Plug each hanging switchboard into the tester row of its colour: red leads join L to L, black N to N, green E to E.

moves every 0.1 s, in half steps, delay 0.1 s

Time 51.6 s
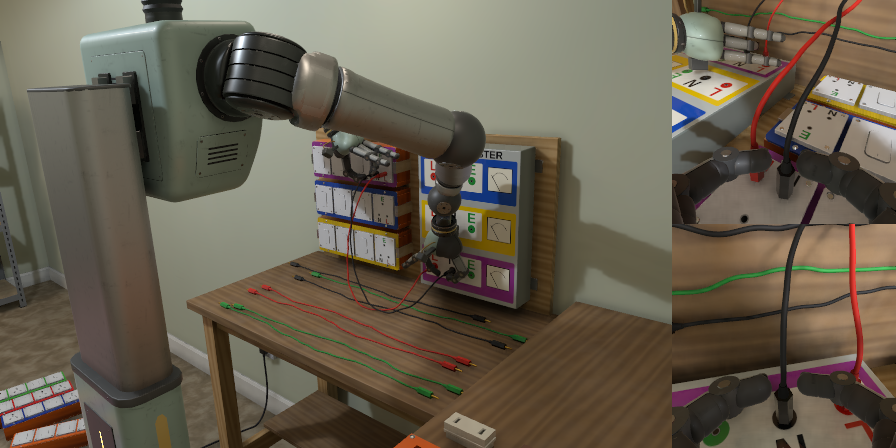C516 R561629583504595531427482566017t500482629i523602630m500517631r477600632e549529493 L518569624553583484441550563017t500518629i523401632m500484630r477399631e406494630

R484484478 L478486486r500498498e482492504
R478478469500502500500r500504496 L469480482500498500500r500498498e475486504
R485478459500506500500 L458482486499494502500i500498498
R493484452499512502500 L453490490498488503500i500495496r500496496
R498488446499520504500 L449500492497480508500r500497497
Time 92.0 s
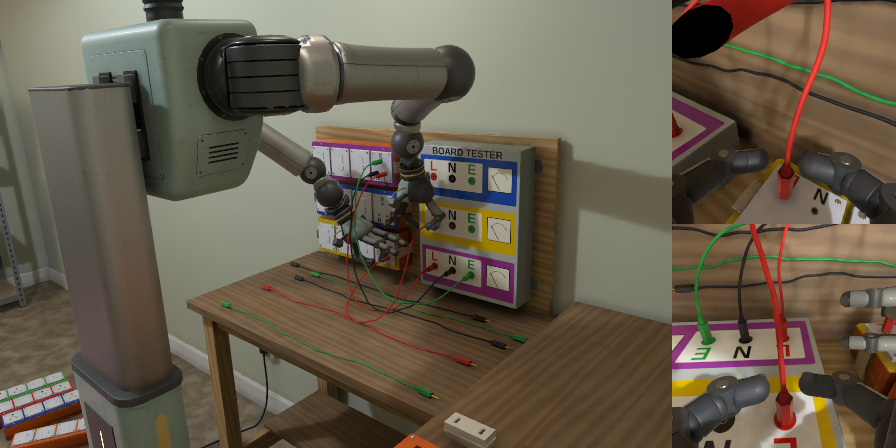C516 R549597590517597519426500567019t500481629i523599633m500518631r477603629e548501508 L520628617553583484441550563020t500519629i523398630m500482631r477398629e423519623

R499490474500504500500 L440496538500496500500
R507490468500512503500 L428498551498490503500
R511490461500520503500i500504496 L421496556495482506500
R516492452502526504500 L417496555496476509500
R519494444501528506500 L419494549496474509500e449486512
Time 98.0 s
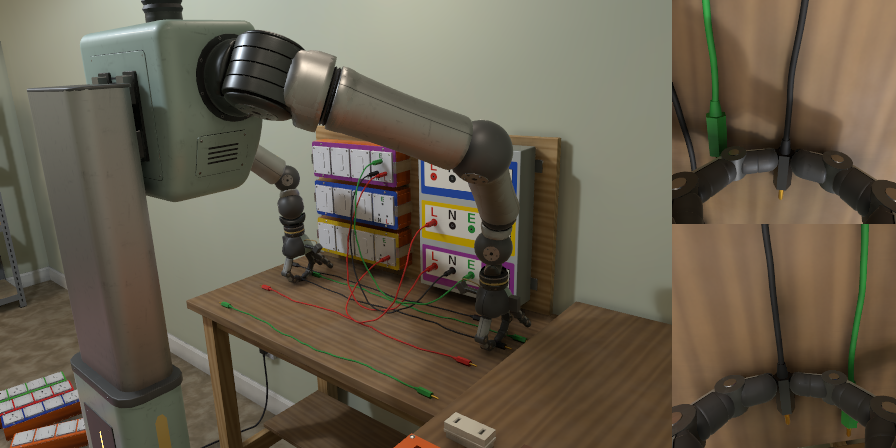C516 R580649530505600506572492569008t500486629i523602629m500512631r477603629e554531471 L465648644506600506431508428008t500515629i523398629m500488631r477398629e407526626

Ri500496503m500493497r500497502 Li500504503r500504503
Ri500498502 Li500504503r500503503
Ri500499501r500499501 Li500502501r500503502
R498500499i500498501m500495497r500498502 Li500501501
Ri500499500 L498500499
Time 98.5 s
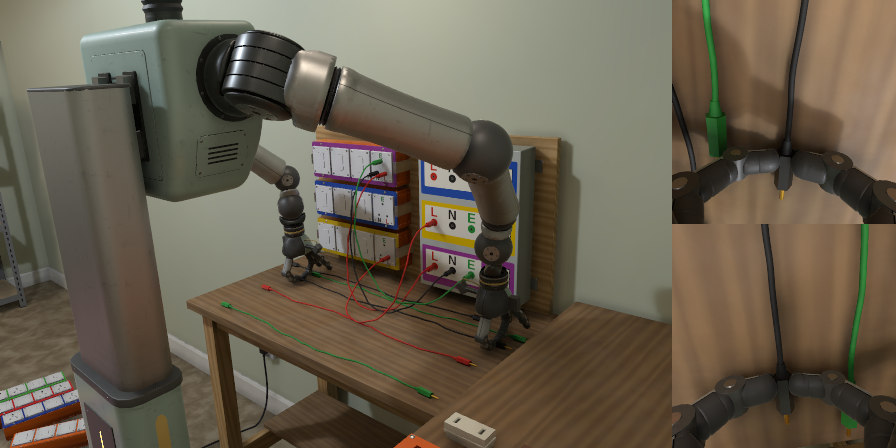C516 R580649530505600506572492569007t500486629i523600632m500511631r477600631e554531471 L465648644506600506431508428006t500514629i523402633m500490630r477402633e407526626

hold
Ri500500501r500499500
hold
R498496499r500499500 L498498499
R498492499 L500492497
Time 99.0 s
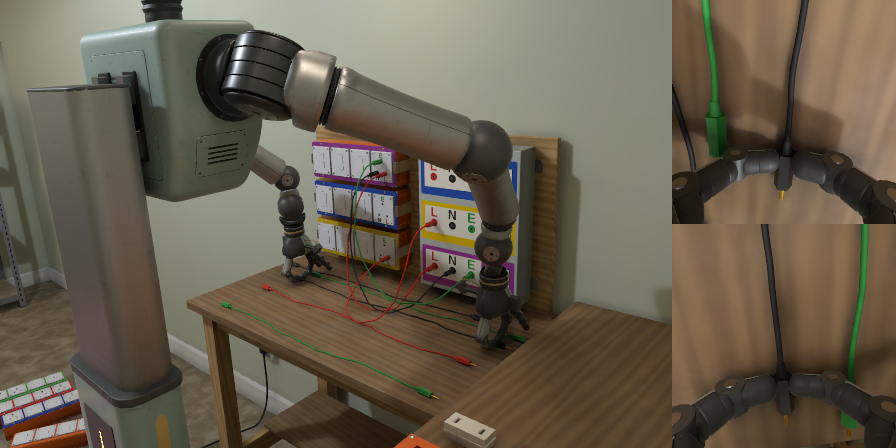C516 R580649530505600506572492569007t500486629i523598633m500511630r477597633e554531471 L465648644506600506431508428006t500514628i523403634m500490630r477403633e407526626

R498484499 L500484497
R498474499 L498474499t500496499m500506497r500501501
R497466500501498498500t500504498m500493497r500499501 L506468492t500496498i500501501m500507496
R494462501501494498500m500492496 L519464481501504498500
R496456502500486500500t500505498 L526462475501514496500t500495497i500502501m500509495r500502501
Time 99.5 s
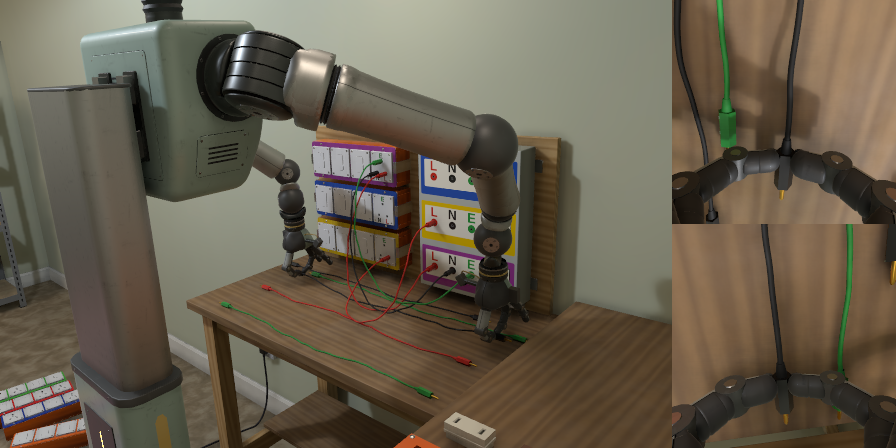C516 R580643530506600506571492570006t500486629i523597634m500510630r477596634e555528468 L467642642506600506430508429006t500513629i523403634m500490631r477404634e406523627

R495448504501476498500t500506497i500499500m500491495r500498502e512466494 L523462475500524493500
R495442506502468497500i500499501m500490495 L521462481502530491500t500494497m500510494r500502502
R494440508503466500500t500507497i500498501m500489494 L515466486503534490500i500501501m500511494e491474508
R493440510503464500500t500507496i500497502m500488493r500498501 L509470494501534488500t500493496i500502501m500512493
R492440511501464498500t500508496i500499501m500487493r500498501 L507474500501534488500
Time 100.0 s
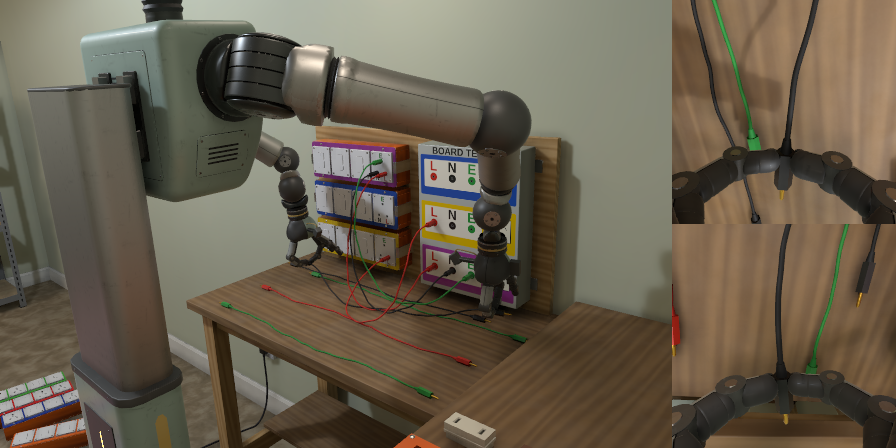C516 R579628532505599509550489586006t500486629i523595635m500510631r477594636e558519464 L473633637515599505415515449006t500513629i523405635m500490631r477405636e403517629

R489440514502466497500t500508495i500498501m500486492 L504478505503534490500t500492496i500502501m500514492
R487444518502468497500 L501480508501534488500
R487446520501466498500t500509494i500499500m500485490r500499501 L500484510500534490500t500491495i500501501m500515491
R485446524501466498500i500498501m500484490 L498488513502532491500
R481450529501466498500e503474517 L498490516503532490500t500490494i500502502m500516489
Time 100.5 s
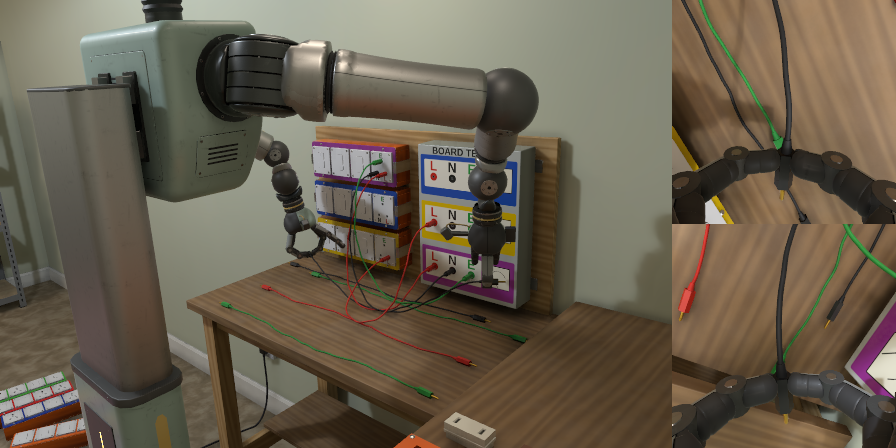C516 R576613537504599513519487597005t500487629i523593637m500510631r477592637e560512462 L474628639526597500405525479005t500513629i523408637m500490631r477406636e397512631

R481454533503466500500t500510494i500498502m500483489r500498501e502476524 L500492517501534488500
R479458535503466500500t500511493i500498502m500482488r500498501e503478527 L503494512501534488500t500489493m500518488r500501501
R475464537502466497500e500482530 L504498511503532490500e504498501
R475466541502466497500t500512493i500498501m500481487r500499501 L508500509503534490500t500488493i500502501m500519487r500501500e517498500
R474470543501466498500 L515500506501534488500t500487492m500520486r500499499
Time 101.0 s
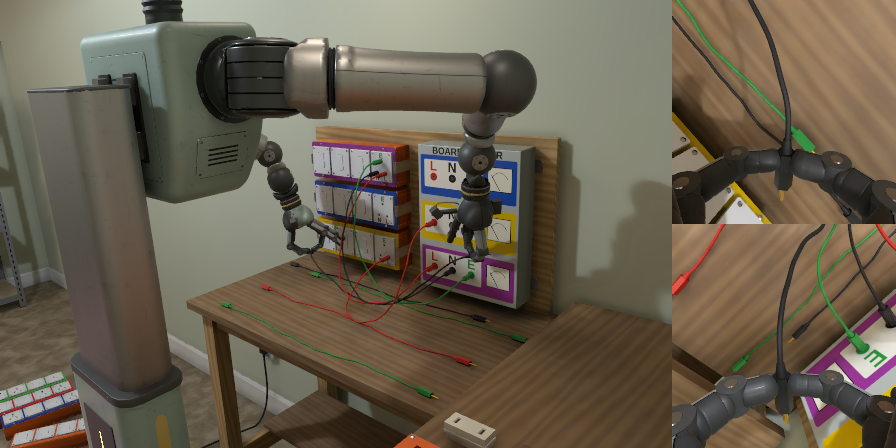C516 R570602547501599516486484598005t500487629i523590639m500510631r477590638e561505466 L475626643534594492407535510005t500513629i523409638m500490631r477406637e394511631

R474476545501464498500t500513492m500480486r500498501 L521502498501534488500
R476482547504466498500i500499501m500479485r500498501 L529504491503532490500t500487491i500501501m500521485r500497498
R474486548504466498500 L538504486503532490500
R474490548504466498500t500514491i500498501m500478484r500499501 L547504477503532490500t500486491i500502501m500522484
R476494552502466497500t500514490m500477483 L558504466503534490500t500485490m500523483r500499499
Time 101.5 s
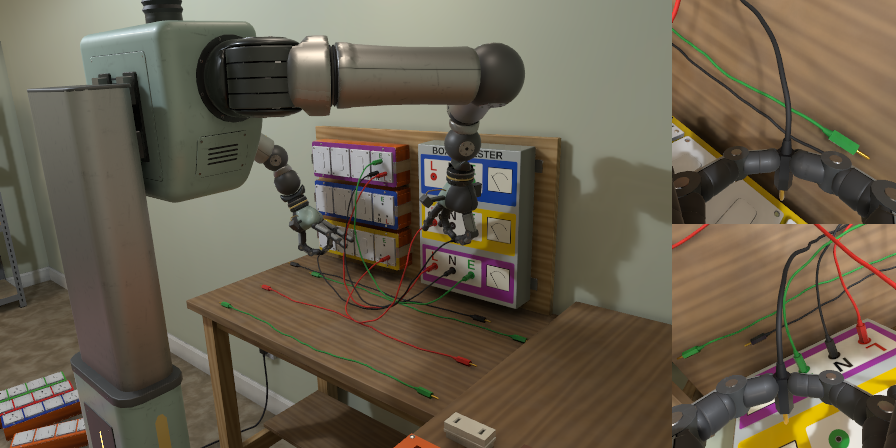C516 R563596561497598518454483587005t500487629i523589640m500510631r477588640e560502477 L484627642540590482419544539005t500513629i523411640m500490631r477407637e401512630

R479498552501466498500 L568506455503534490500
R482502549503468500500t500515489i500499501m500476481r500498501 L580504449503532490500i500501501m500524481
R488506540504472498500e483496550 L580502445502526491500t500484489i500502501m500525481r500502501e581516475
R491506533502478497500t500516489i500498501m500475480r500498501 L576500444500520493500m500525480r500504502
R495504524501490498500 L560498455501510496500t500483488i500502501m500526479r500505503
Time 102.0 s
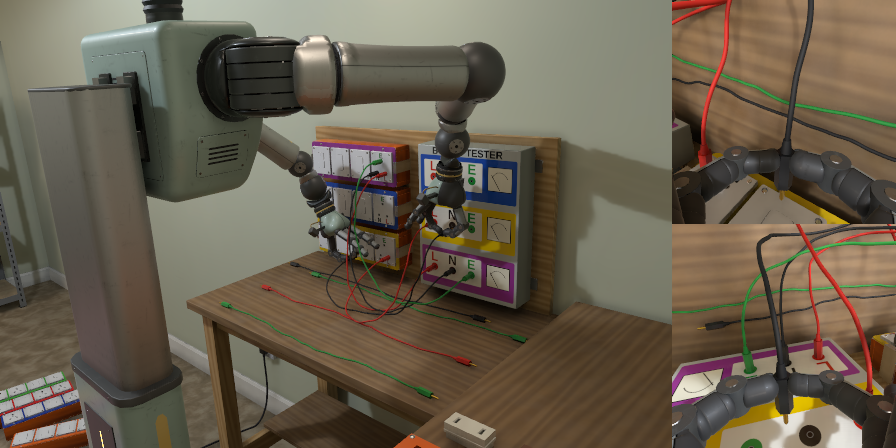C516 R559597575493598518430482570005t500487629i523587641m500510631r477586641e556501491 L504629629541587471438549561005t500513629i523414641m500490631r477408638e418516625

R495504516t500517488m500474479r500498501 L545498463r500505503
R494502511i500498501m500473478 L532496474i500501501m500527478r500506503
R496500505 L517498483
Rt500518487i500498501m500472477r500498501 Lt500482487i500502501m500528477r500504502
R498498499
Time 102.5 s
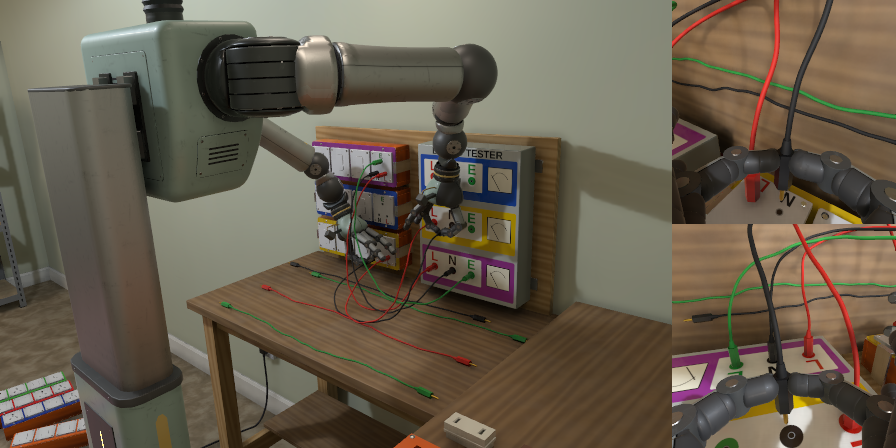C516 R559598579493598518429482568005t500487629i523584642m500510631r477584642e554502496 L515629621541586470440550563005t500513629i523416642m500490631r477416642e427519621

Rt500519486i500498501m500471475r500498501 Lt500481486m500529475r500502501
Li500502501r500502501
Rt500519485i500498501m500470474r500498501 Lt500480485m500530474
hold
Rt500520484i500498501m500469472r500498501 Lt500480484i500502501m500531472r500502501
hold
Rt500521484i500498501m500468471r500498501 Lt500479483i500502501m500532471r500502501
R498498499500498500500 L500498500500502500500
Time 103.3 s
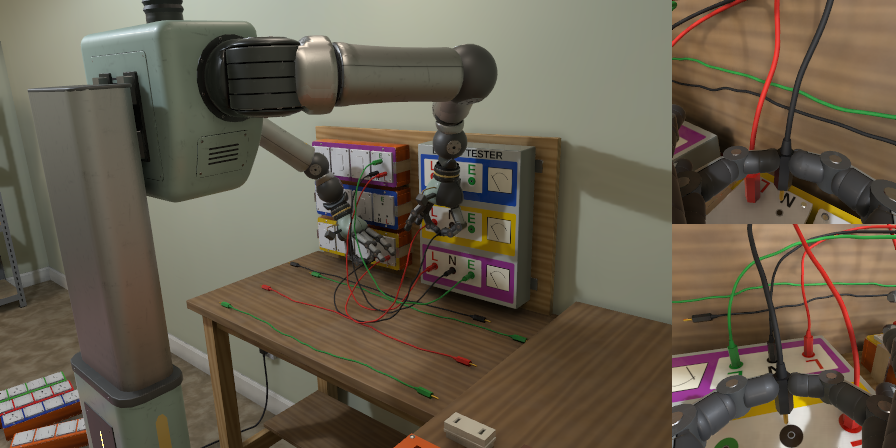C516 R559598579493598518429482568005t500487629i523581644m500510631r477581644e554502496 L514629622541586470440550563005t500513629i523420644m500490631r477419644e427519621

R499498502t500521483i500498501m500468470r500498501 L502496501i500502501m500533470r500502501
R501500506500498500500 L502496501
R501500506 L502496504
R502498504501498498500 L504498505
R504498505 L503498502500502500500
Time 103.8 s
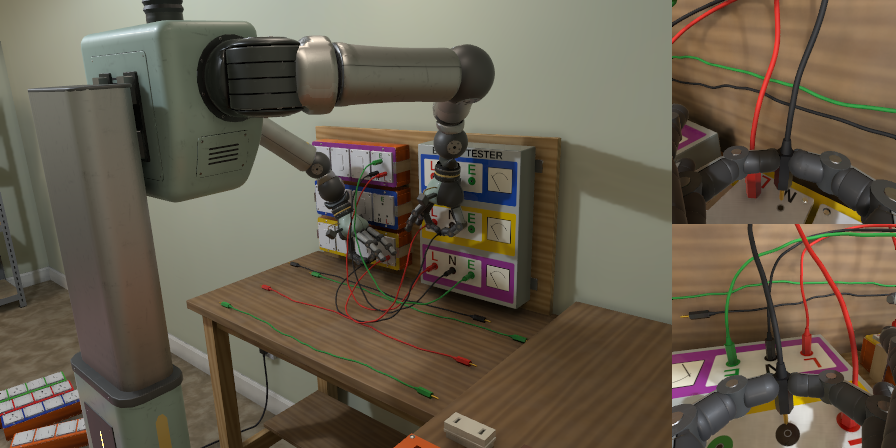C516 R559599580493598518428482567005t500487629i523579645m500510631r477579645e553502498 L515629623541586470441550563005t500513629i523421645m500490631r477421644e428519621

R505498504 L504498501
R505498504 L505498504
R505498504 L504498505
R504498505 L505498506
R505498506 L505498506
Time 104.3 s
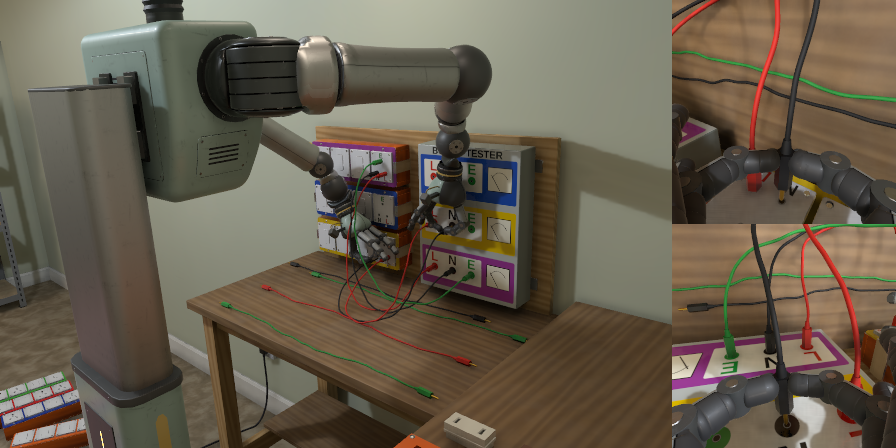C516 R561599582493598519427482566005t500487629i523579645m500510631r477579645e553502499 L517629624540586469441550564005t500513629i523421645m500490631r477421645e430520619

R505498506 L505498506
R506498505 L505498506
R507498508 L507496508
R508498509 L508496509
hold
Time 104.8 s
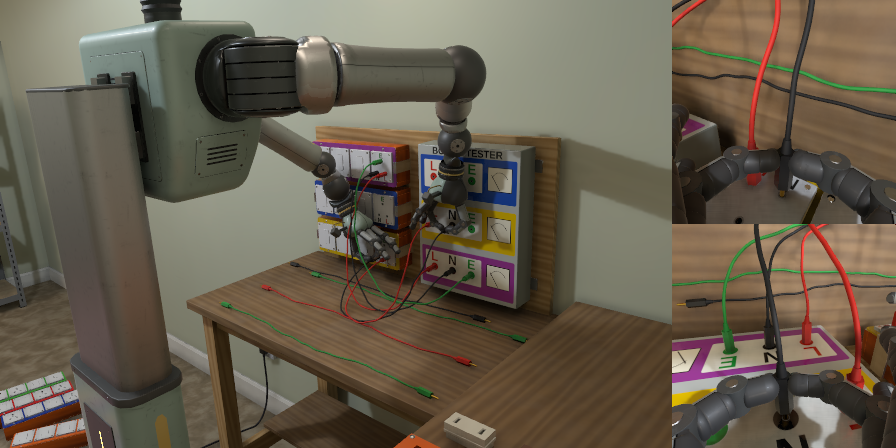C516 R562598583493598519427482566005t500487629i523579645m500510631r477579645e551502502 L518629625540586469441550564005t500513629i523421645m500490631r477421645e433521617

hold
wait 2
R503500502
Rt500514491m500477484 L502498501t500486491m500523484
R502500501t500502499m500495498 L500498500t500497499m500505498
R498500499501500498500t500499500m500499500 L497498498503498500500t500501500m500501500
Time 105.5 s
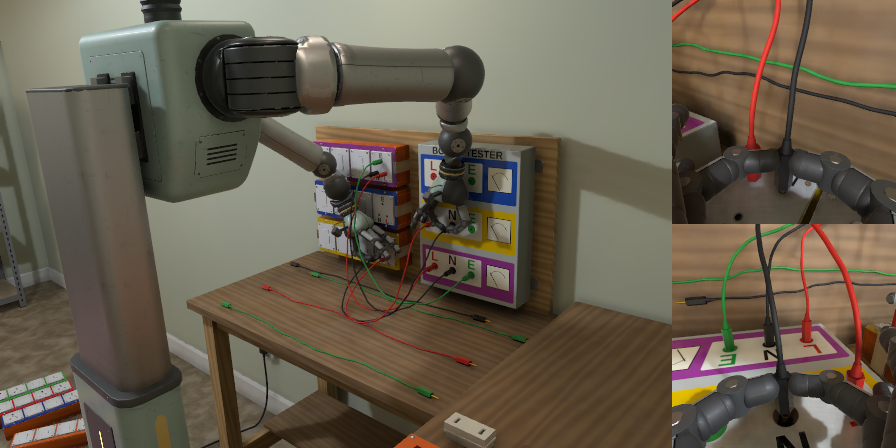C516 R563598584493598519427482566005t500487629i523579645m500510631r477579645e551502502 L519629626540586469441550564005t500513629i523421645m500490631r477421645e433521617

R493502492508500493500m500501500 L493500492506494495500m500499500
R490502487511502488500t500499500 L491502488510492490500t500501500
R488504486513504490500t500499500m500501500 L490502487511492488500t500502500m500499500
R488504489512504491500t500495500m500504500 L490502487511492488500t500505500m500496500
R492504491512502491500t500495500i500511494m500505500r500511494 L493502490508492489500t500506499i500489494m500495499r500489494
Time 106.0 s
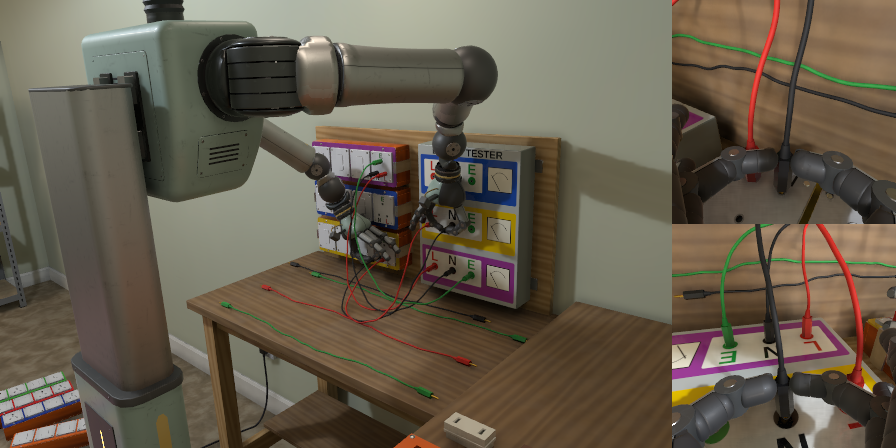C516 R562599583500597525427483566009t500485629i523579645m500512631r477579645e555503495 L518629625547585477441549564008t500514629i523421645m500488632r477421645e426520621

R494502495509502492500t500496500i500516491r500514492 L496500495507494490500t500504500i500486492r500486492
Rt500499500i500519488m500502500r500514492 Lt500501500i500483489m500498500r500486492
Rt500501500i500513491r500513491 Lt500499500i500487491r500488492
Ri500509493r500511492 Li500489492m500501500r500490493
Rt500504500i500506495m500497499r500509493 Lt500496500i500492494m500503500r500491493
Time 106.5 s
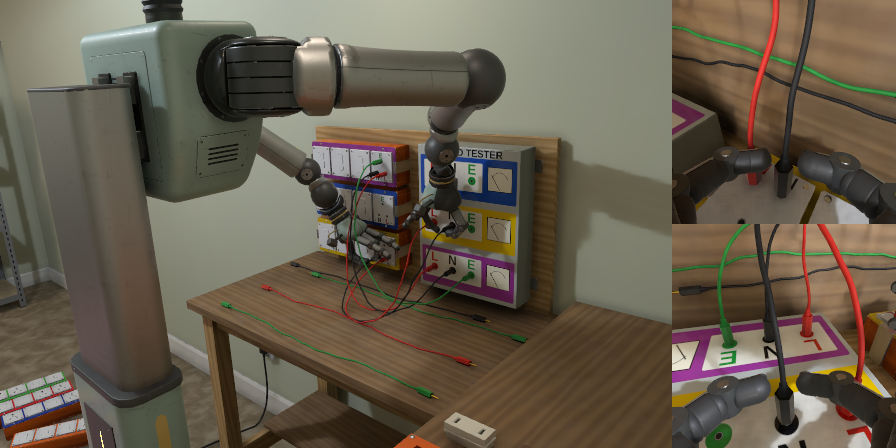C516 R561600582506595530427483566017t500481629i523597634m500516631r477594636e556504490 L517630624553583484441550564017t500519629i523405635m500484631r477406636e421521623

Rt500505500m500494499r500505496 Lt500495500m500506499
hold
R498498499t500504500m500495500 Lt500496500m500505500
Rt500503500m500495500 Lt500497500m500505500
Rt500503500m500495500 Lt500497500m500505500
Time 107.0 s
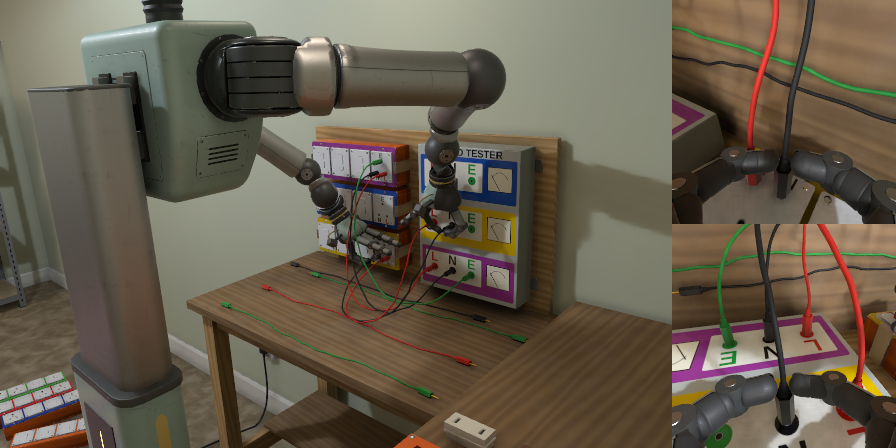C516 R561600582506595530427483566007t500486629i523602629m500511630r477602629e556504490 L517630624553583484441550564007t500514629i523397629m500489630r477398630e421521623

Rt500500499m500499499 Lt500501500m500501500
Rt500505497i500498502m500492495r500498502 L500498497t500497498i500501501m500506497r500501501
Rt500509494i500495504m500486490r500495504 Lt500492495i500504503m500513492r500504504
Rt500511493i500492506m500482489r500492506 Lt500488493i500507506m500518488r500506505
Rt500509494i500493505m500485490r500493505 Li500507505r500507506
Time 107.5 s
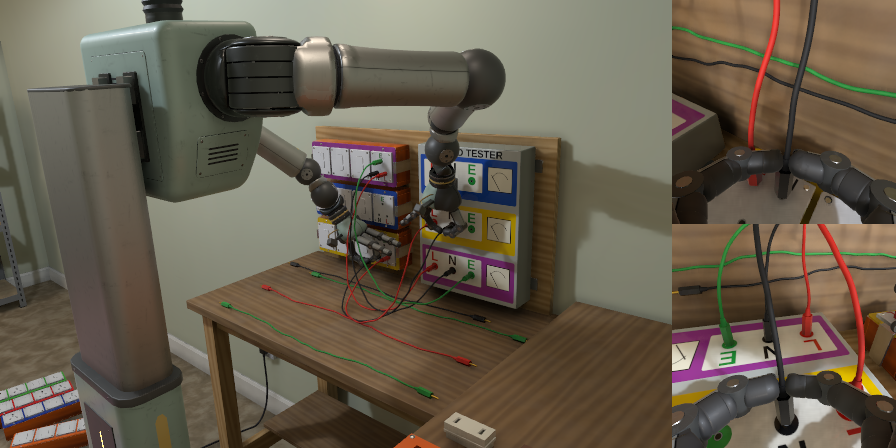C516 R561600582506595530427483566001t500488628i523601631m500508630r477601631e556504490 L517630624553583484441550564002t500512629i523399630m500493630r477399630e421521623

Rt500505497i500494505m500490495r500494505 Li500506505m500516490r500506505
Rt500505498i500493504m500492496r500493504 L500496500t500494497i500506505m500510494r500506505
R499496502i500493504r500493504 L502496501t500495497i500507504m500509495r500507505
R501494506i500493504r500493504 L505494504t500494497i500506504
R506494509t500506497i500493504m500491495r500493504 L507494508t500493496i500505503m500512493
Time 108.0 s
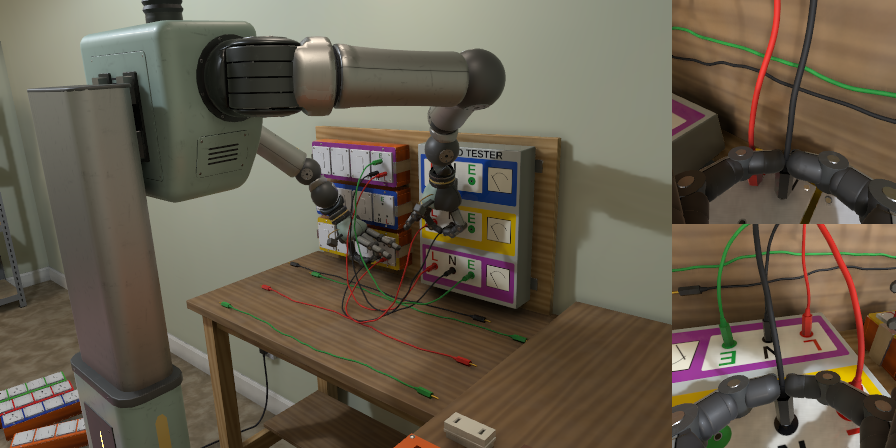C516 R561600582506595530427483566001t500488628i523589639m500507630r477589639e556504491 L518630624553583484441550564000t500511629i523408638m500493630r477408638e421521623

R510494510t500507496i500493504m500488493r500493504 L510494513t500491495i500507504m500514491r500502501
R512494514t500509495i500493504m500487492r500493504 L513494517t500490494i500506503m500516490r500502501
R515496516t500510494i500494503m500485490r500494503 L516492519t500489493m500517488r500502501e520496493
R517496517t500511494m500483489 L519492521501498498500t500488492i500504502m500519487r500504502
R517494517t500512493m500482488 L522490524i500504502r500504502
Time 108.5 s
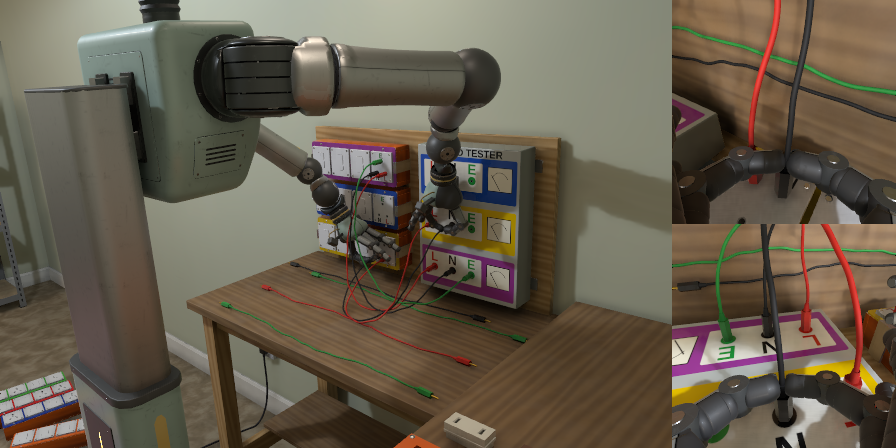C516 R562599583505595530427483566001t500489628i523580644m500507630r477580644e555504493 L518630624552584483441550564000t500511628i523417643m500493630r477413641e423521622

R519492521503500500500 L524488525r500504502
R521492523 L524488528t500488493i500503501r500504502
hold
R519494519 L516494519r500503502
R509496512 L509496512
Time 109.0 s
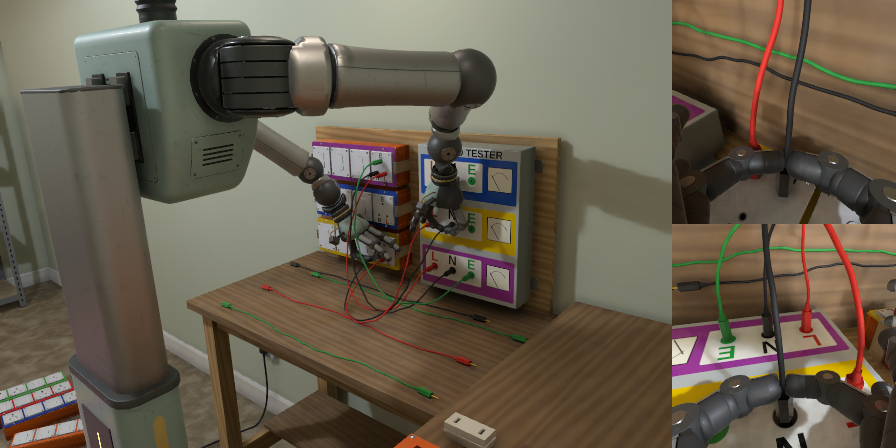C516 R562599583505595530427483566000t500489628i523578645m500507630r477578645e555504494 L519629625552584483441550563000t500511628i523422645m500493630r477418644e425521621

R500496503 L502498501
R497498498 L497498498r500500499
R494498495 L495498494
L495498494
Rt500510494i500501499m500483489r500501499 Lt500489494i500499499m500517488
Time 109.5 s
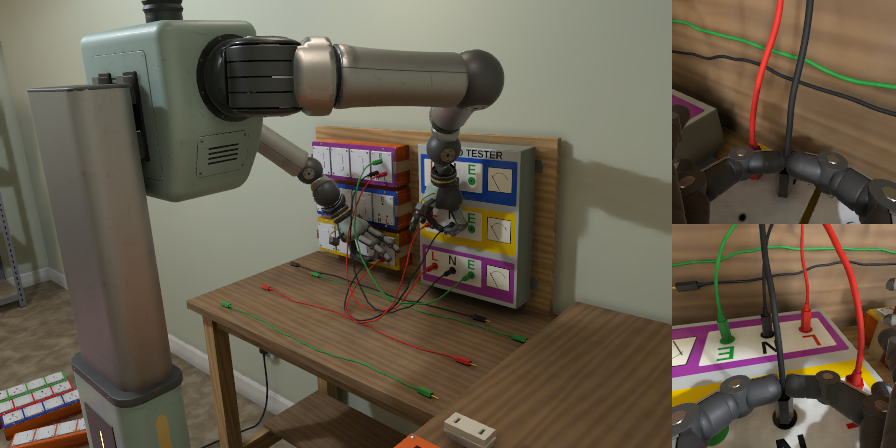C516 R562599583506595531427483566000t500489628i523578645m500507630r477578645e556504491 L519629625553583484441550563000t500511628i523422645m500493630r477420644e422520623

Rt500505497i500509495m500491494r500509495 L495498496t500495496i500490495m500509493r500492496
R497498498t500497500i500514492m500503499r500514492 Lt500503500i500486492m500497499r500483490
Rt500493501i500519488m500508501r500519489 Lt500507501i500481489m500491500r500484489
R497498498t500493501i500517489m500509501r500517489 Lt500507501i500486491m500490501r500487491
Rt500494501i500512491m500508501r500511491 Lt500506501i500489492m500492501r500491493
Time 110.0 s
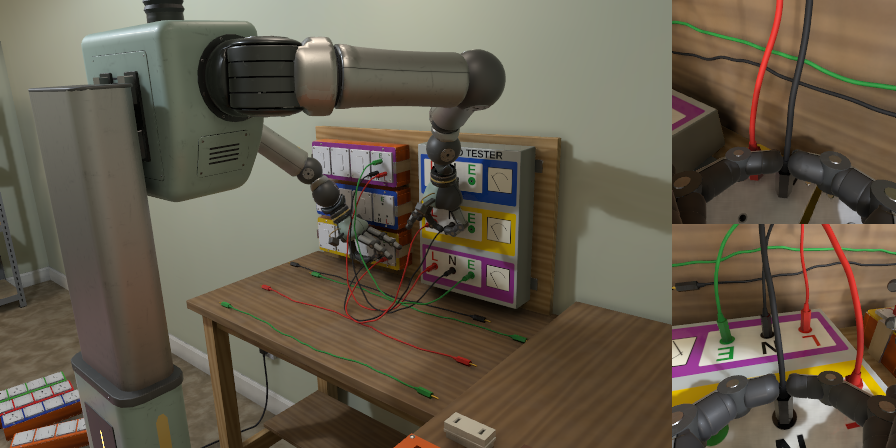C516 R562599583505595531427483566005t500487628i523590638m500510630r477591638e556504491 L518629625553583484441550564005t500513628i523409638m500491630r477406636e422520623

Rt500497500m500503500r500506495 Lt500503500i500494495m500497500
R498498496t500499500 L498498499m500499500
R493496492t500498500m500502500 L494496495t500502500m500498500
R488490486 L486490489
R482482477e506486489 L475484484
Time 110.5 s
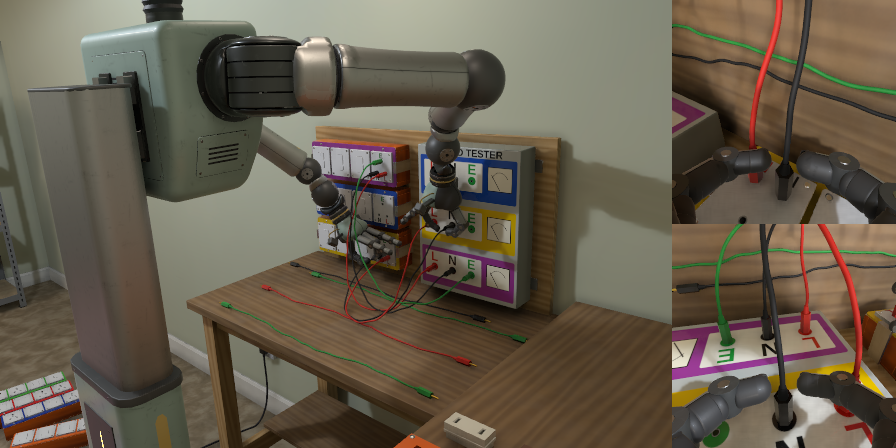C516 R561599583505595531427483566017t500482629i523602629m500517630r477602630e556504490 L518629624553583484441550564017t500518629i523398630m500483630r477397629e421520623

R483480470 L464482491
R489482464500504500500 L451488513499498502500
R500486460498510503500 L441494533498490503500e462486514
R509488454495520504500 L432496545497480508500
R512490447494530505500 L426494550493472512500
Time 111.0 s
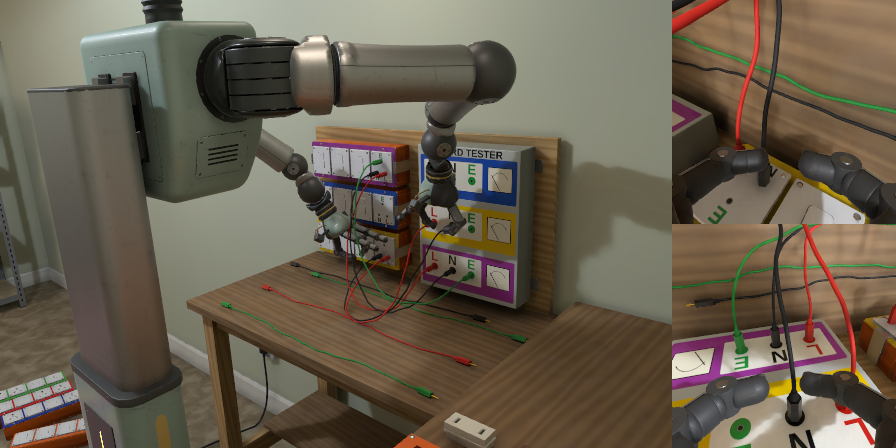C516 R558595574506595530430483569020t500480629i523602629m500519631r477603629e559501483 L507626626552584485438549561020t500520629i523398629m500482631r477397629e411516627

R516494442492534507500 L424492546493468512500
R517498440492534507500 L425492541495468514500
R520502440494534505500 L426492540495468514500e462484507
R522506439494534505500 L430492538493468512500
R523512442492532507500 L433494533493470512500
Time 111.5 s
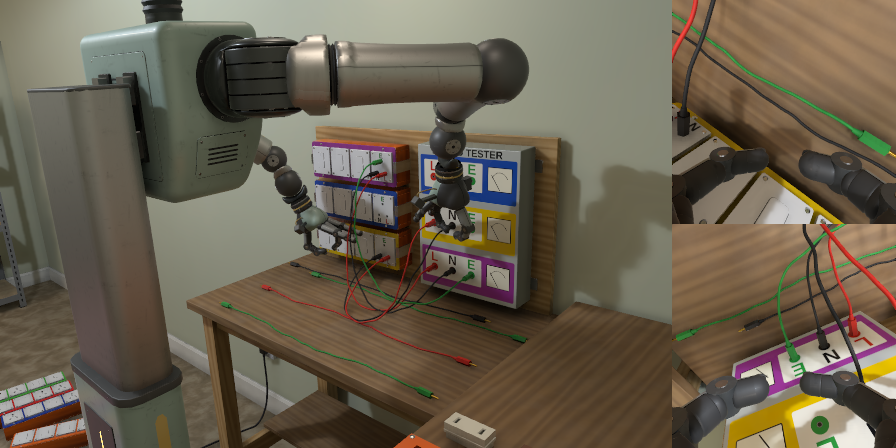C516 R563594559509597522455484588020t500480629i523602629m500519631r477603629e560501473 L486625639545589495418544537020t500520629i523398629m500482631r477397629e397511631

R522516444492532507500 L434494529495470514500
R520520445492534507500 L439494525495468514500
R519524447494534505500e501506486 L443496520495468514500
R518528449494532505500 L449498515493470512500
R517532453492532507500 L454500511493470512500
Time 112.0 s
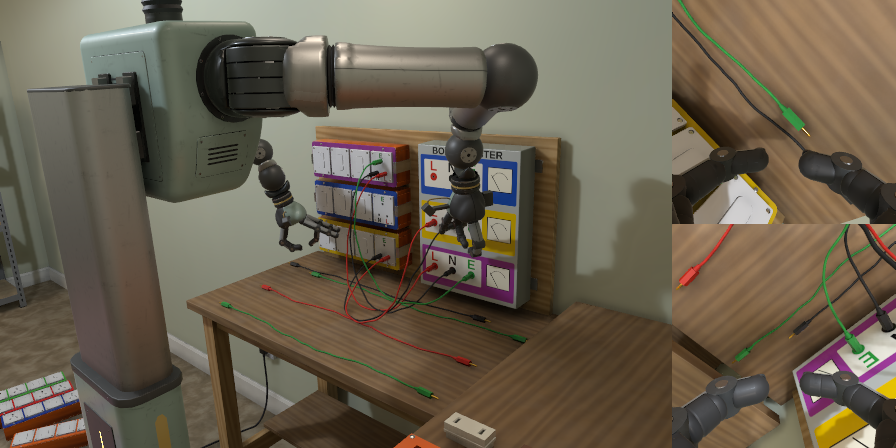C516 R569599544508599513486488598020t500480629i523602629m500519631r477603629e561503465 L469624647534594501406534508020t500520629i523398629m500482631r477397629e387509631

R515538456492534507500 L458504504494468515500e504496501
R514540461494534505500 L466506499495468514500e512496501
R511546461494534505500 L472508494495468514500
R508546466494532505500 L478510489493470512500
R505550469494532505500 L483514485493470512500
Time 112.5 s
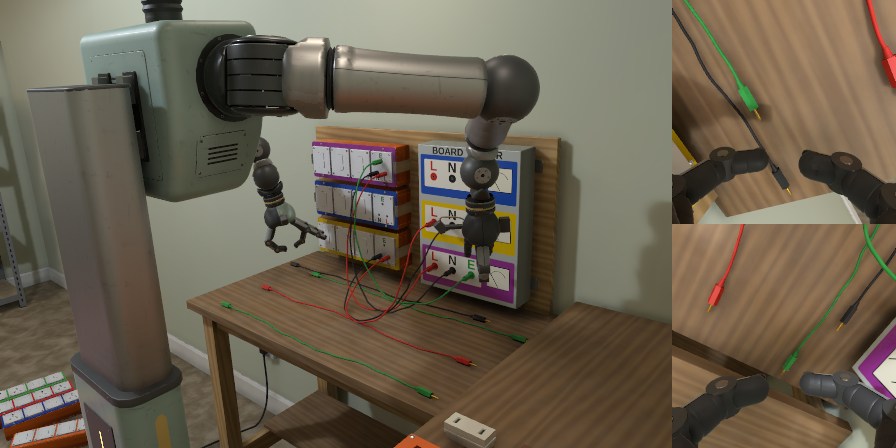C516 R573610532505600504519495598020t500480629i523602629m500519631r477603629e561508462 L458626649521598504405522477020t500520629i523397629m500482631r477397629e386508631

R503552475494532505500 L491516481495470514500
R503554480492534507500 L501520476495468514500
R502554484494534505500 L507524470493468512500
R499554484494532505500 L515526463493470512500
R497554488494532505500 L522530459495470514500
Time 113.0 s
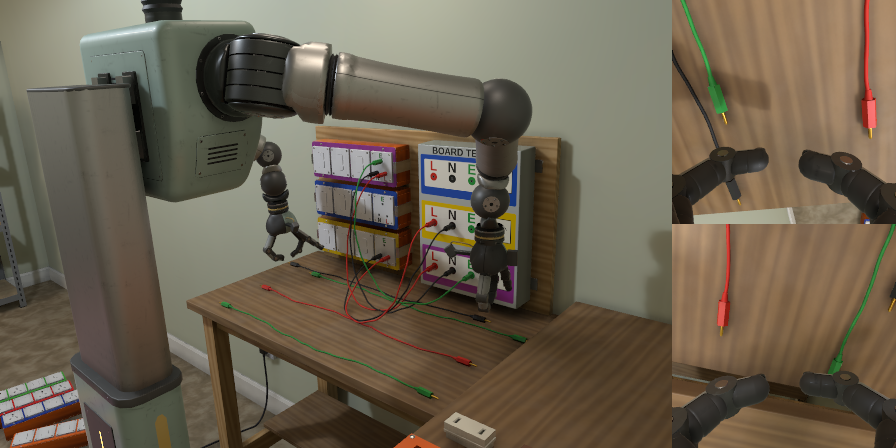C516 R575626525499600497549503587020t500480629i523602629m500519631r477603629e559516466 L457631643508600502415508448020t500520629i523397629m500482631r477397629e393513631

R497554490494534505500 L530534455495468514500
R498548493494528505500 L534534453494474511500e574532480
R498540496496516502500 L535532456496484505500
R498534499500506500500e491516526 L528528469
R497528498 L511528486500498500500
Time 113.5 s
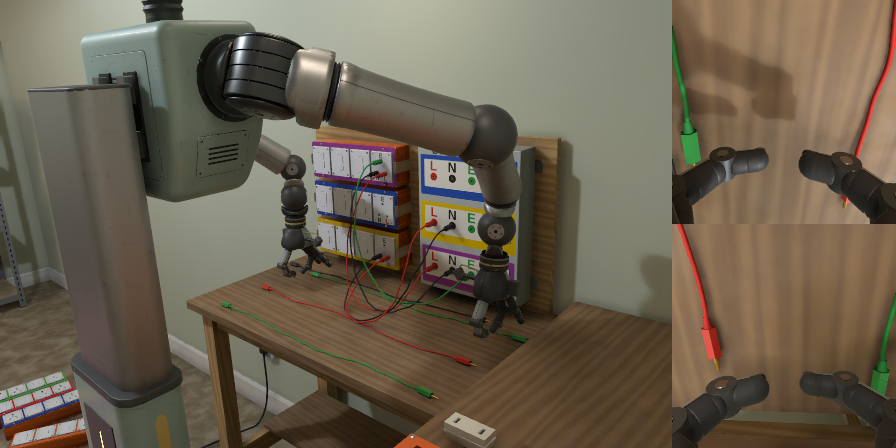C516 R574640523493599492570511571020t500480629i523602629m500519631r477603629e556526473 L465641631498600497430496429020t500520629i523397629m500482631r477397629e410521626

R497524500 L501528496
R497522500500500500500 L497524498
R495516496 L497516498
R492506491 L494506495
R483500485r500501499 L488500489
